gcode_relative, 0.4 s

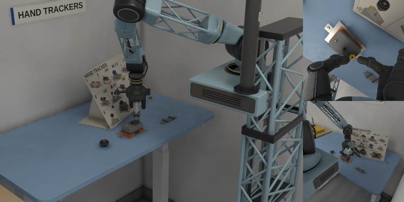R 552 115 911, 0 0 -100, 64 -76 0, 21, tips 0 -23 158, 30 125 156, 0 21 160, -30 120 161. Base. Camera -758 1565 1791, 60 -71 -38, -77 -64 0

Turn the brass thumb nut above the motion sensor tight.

G91 G1 X-0.1 Y0.4 Z-1.6 A0.4 B0.2 C27.9 S20.5
M100 (ring) 0.0 -1.6 1.4
